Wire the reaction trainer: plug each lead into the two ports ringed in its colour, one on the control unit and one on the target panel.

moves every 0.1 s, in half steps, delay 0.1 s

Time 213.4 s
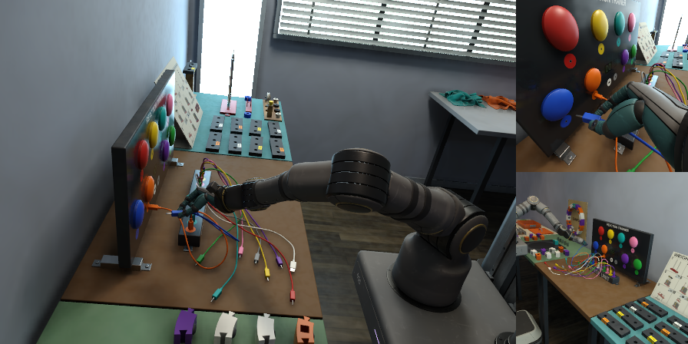C529 R469647454425564485480501598001t513529604i514548605m505538553e549577382

R428598494502542500500
R436578493502532500500
R448554495502522500500
R466528498
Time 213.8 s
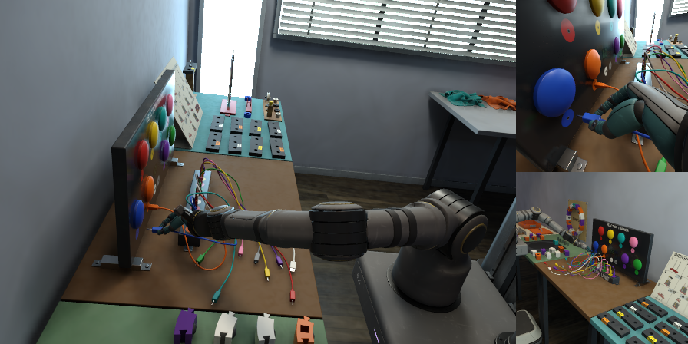C529 R458660453424564499499500600001t513529604i514548605m505538553e546594380

Rt501509498i500492498
Rt501505499i500495499
R498502502m500500501
Ri501494498m500500502
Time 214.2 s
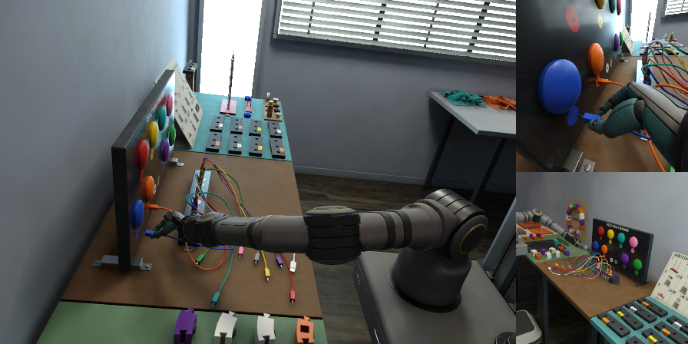C529 R456661453423564501501500600002t514529605i513549606m505537553e545596381

hold
hold
hold
R498498498499498496500
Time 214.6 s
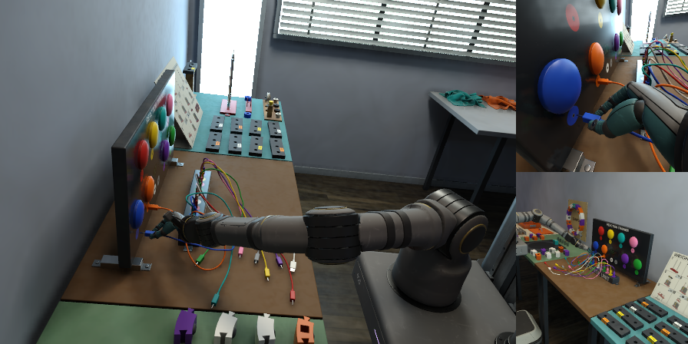C529 R456662453424564501501500600002t514529605i513549606m505537555e545596381

R494496497499498492500
R490498498499498492500
R487502504
R487504504
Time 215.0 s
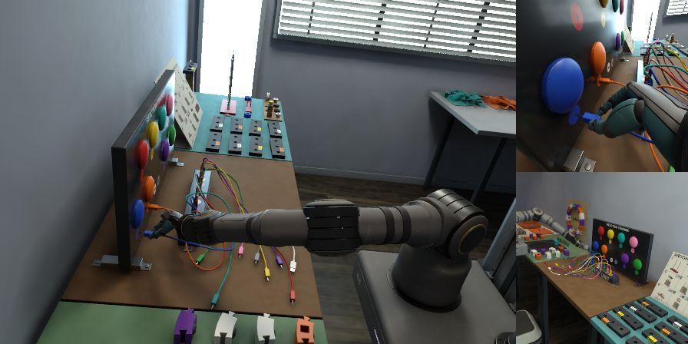C529 R455662453426567500500500600002t514529605i513549606m505537555e544593384

R489502504
R492500501
hold
Rt501506498
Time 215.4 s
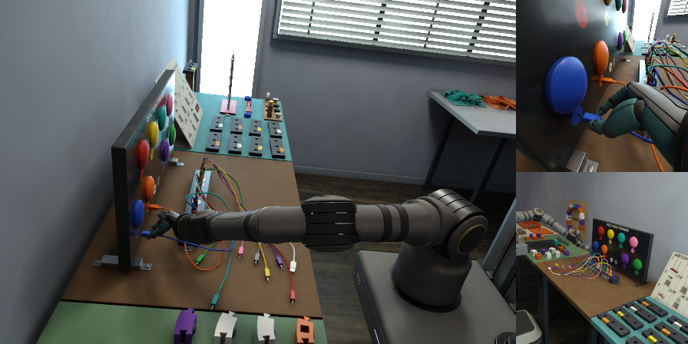C529 R454662453426567500500500600002t513529605i513549605m505537555e544593385

Rt501508498i501492498
Rt501509497i501491497m500500499
Rt502510497i502490497
R498500502500498500500t502514495i502486494
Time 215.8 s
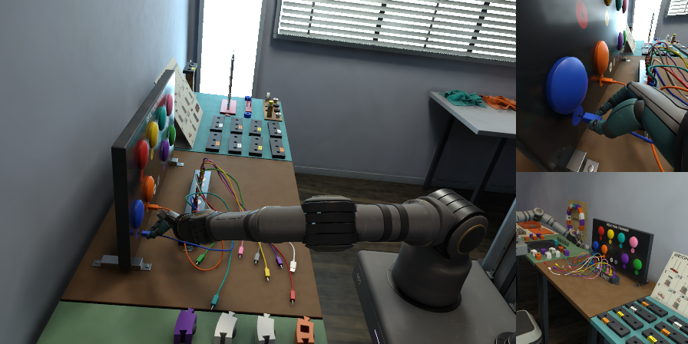C529 R453662453426567500500500600001t513529604i513549606m505537554e544593385

R494498499500494500500t504524489i505476488
R490498498500488500500t505532483i507469481
R486498498500484500500m500500499
R482498497500484500500i507469481
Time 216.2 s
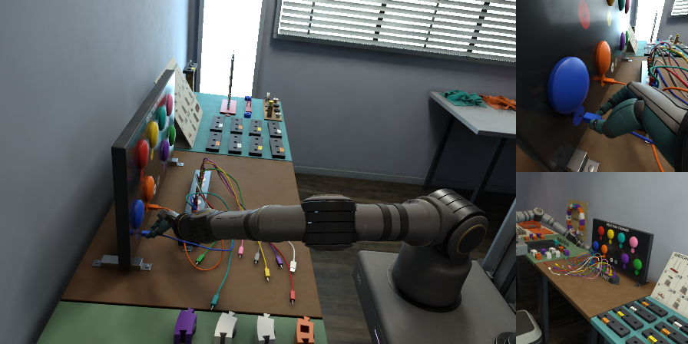C529 R453662453426568497496500600000t513531604i513548605m505537554e544593386

R481500495500486500500
R481500495500488500500
R481500491
R479500490
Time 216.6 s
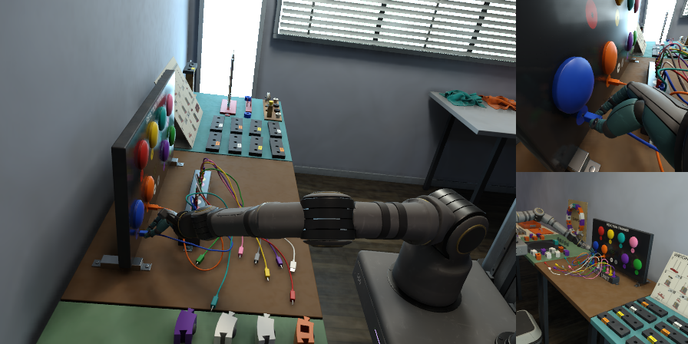C529 R452662453427568493490500600000t514531604i513548605m505537553e543593388

R479500490
R479500492
hold
hold
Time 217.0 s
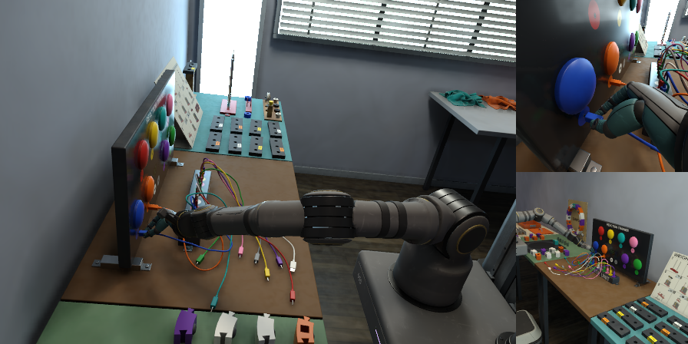C529 R451661453427568493490499599000t512531604i513549605m505537553e543593389

hold
hold
hold
hold
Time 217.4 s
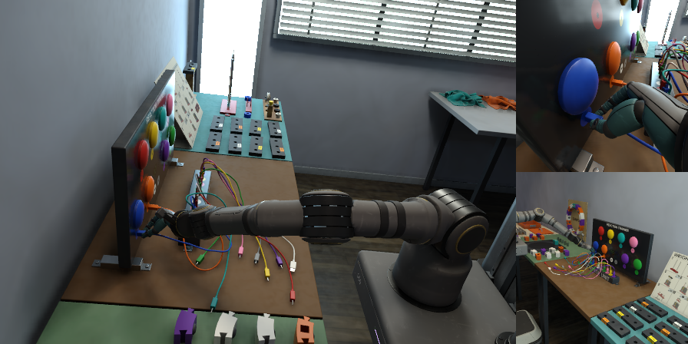C529 R450661453427568493490500599000t513531604i513548605m505537553e543593389

hold
R495500493t503517494i503483493
R499500494t500499500i500499500
R505498495i500501500
R515492496t500498500i500501500
R531476499t500498500i500500499
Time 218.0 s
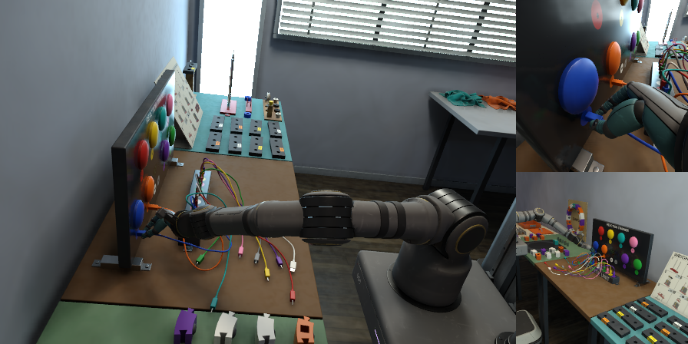C529 R450661452427568492489500599003t513530604i513552606m505537553e543593388

R548456504500496500500t500497500i500500499
R562428507500484500500t500496500i500501499
R575412511498468500500m500500501
R590412508498458500500m500498503
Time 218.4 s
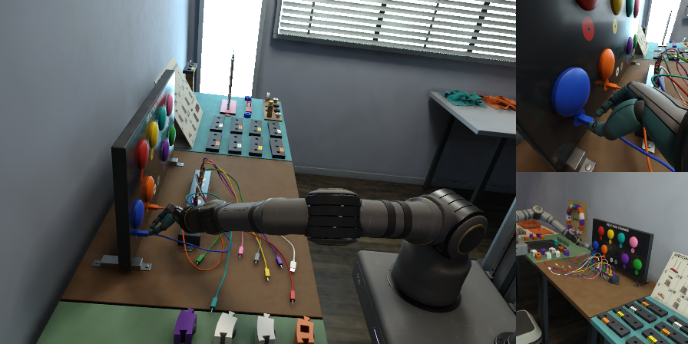C529 R457654452427568489485499599006t512526604i513553605m505537553e546585383

R603424504498452502500m500499506
R618444496498450502500m500500504
R628460490498448502500m500500503
R634472487498448502500m500500502
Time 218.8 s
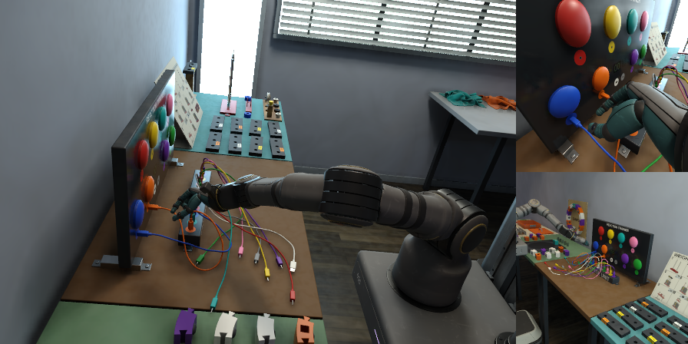C529 R473643452432567471461500592008t512525604i513554605m505536558e550575382

R637478485498448502500m500500502
R634488487498448502500m500500502
R634498489498448500500m500500502e486496548
R632510490498448500500m500500502e477512561
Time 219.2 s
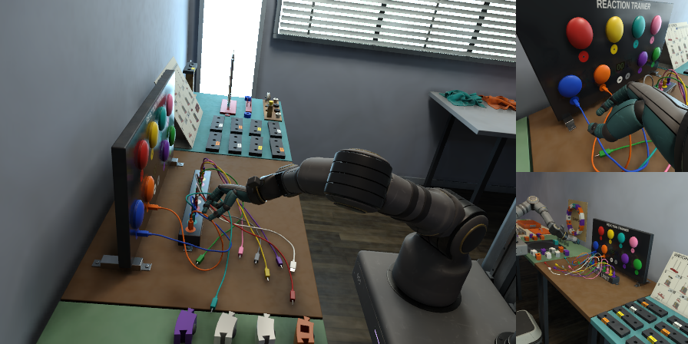C529 R494640449442566453438500578008t512525604i513554605m505536560e550571387

R630520490498448500500e472528570
R627534492498448502500e469538586
R625546493496448501500m500501501e474534605
R625556495496448501500e486520626
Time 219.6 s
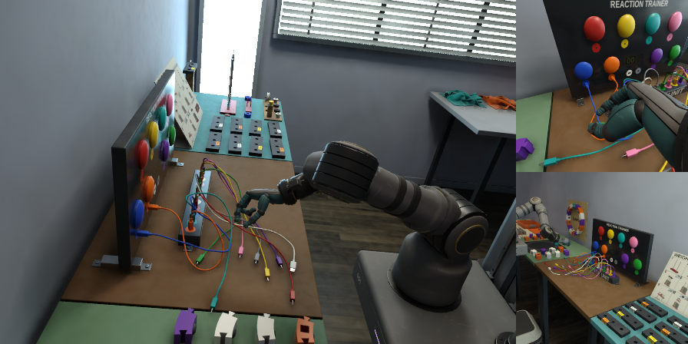C529 R515643447456566439419500559008t512525604i513554605m505536561e546575398

R623562495496448499500e500512638
R619568494498448502500e510512638
R609572493498446502500e518516631
R589584489500446502500e520528617
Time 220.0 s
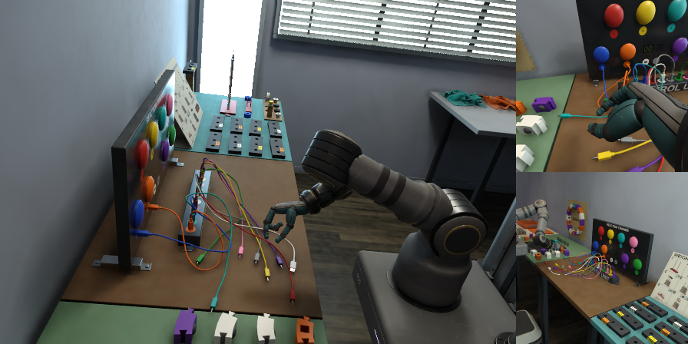C529 R534653446474565429406501535008t512525604i513554605m506537562e546577419

R566592485498448502500e521538601
R539590485500458500500e517540576
R519576485500468500500e515532555
R506548489500480500500e509522532
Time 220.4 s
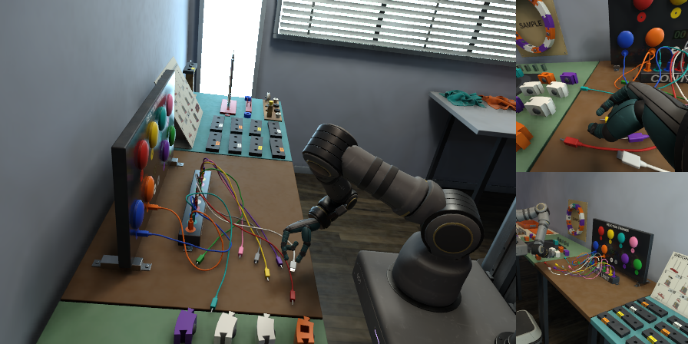C529 R545666443493564423400500510008t512525604i513554605m506537562e549582433

R501526494e505510517
hold
hold
hold
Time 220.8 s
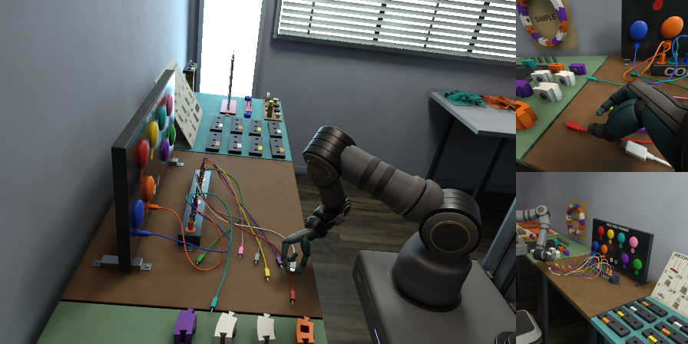C529 R546671442498564423400500503008t512525604i513554605m506537562e550584435

hold
R500510486500504500500
R503520472500508500500
R503530460500512500500
R504534456500514498500
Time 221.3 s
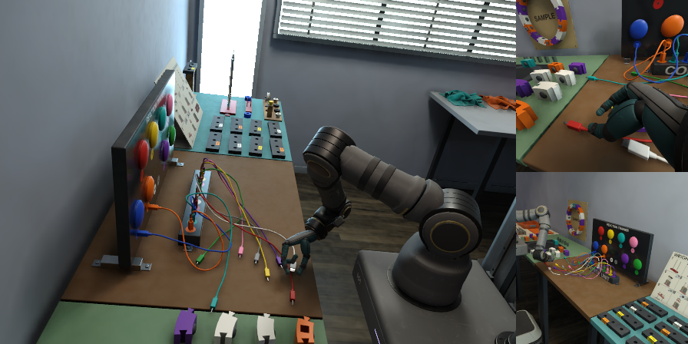C529 R546673440496564423400500505008t512525604i513554605m506537562e549584434

R501532460
R500526465
R499522471
R498518475
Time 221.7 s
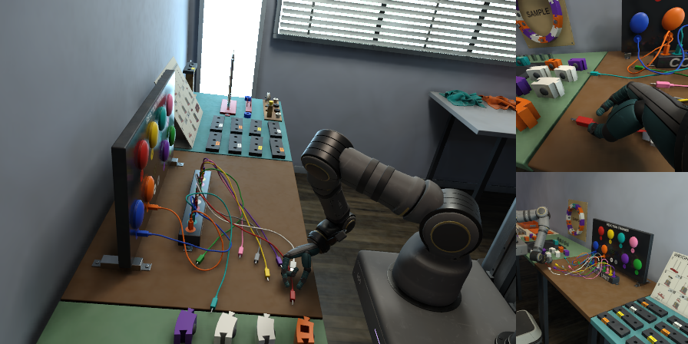C529 R546677434492564423401501510008t512525604i513554605m506537562e548586433

R499514484
hold
hold
Rt500501500i500498500
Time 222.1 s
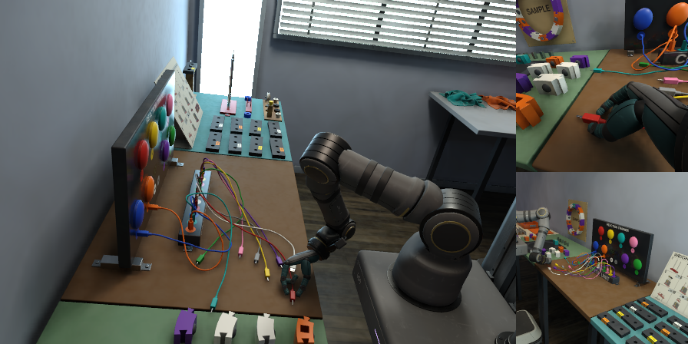C529 R546679432492564423401500511008t513525604i513554605m506537562e548587433

Rt500503500i500496500
hold
Rt499503500i500495500
Rt499503500i500495500
Rt499503500i500495500
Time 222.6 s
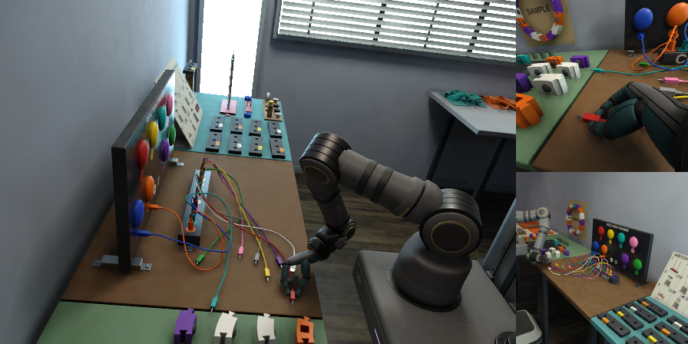C529 R546679431492564423401500511004t513528604i513551606m506537562e548587433

Rt500501500i501497499
Rt500505498i501493497m500500499
Rt501510496i502489495m500500497
Rt500511496i502489496
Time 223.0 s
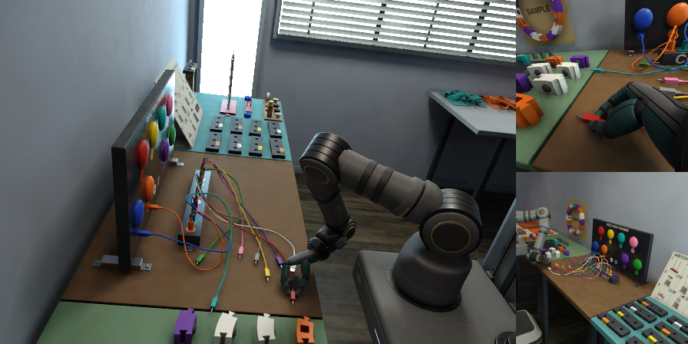C529 R546679431492564423401500511002t514528604i513549605m506537562e548587433

Rm500500497
R498500500t500507498i501494498m500500497
Rt499504499i500496499
Rm500500497
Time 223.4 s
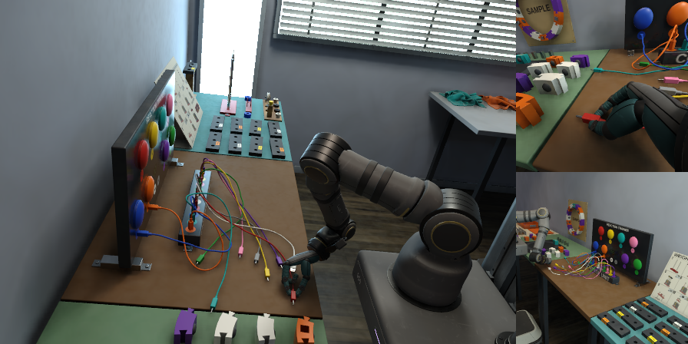C529 R546679431492564423401501511002t514528604i514549605m506537558e548587433

hold
Rt500506498i501495498m500500498
Rt500507498i501494498m500500498
R500496500t500509497i501492497
R497476504t500505499i501495499m500500498
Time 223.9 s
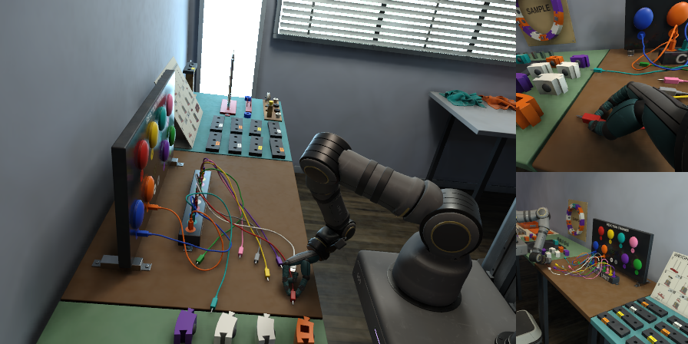C529 R546679431492564424401501511002t514528604i514549605m506537555e548587433

R494448509500504500500i501496499m500500499e503460482
R484416520500514500500m500500501
R473392528500526500500
R461378538500538502500
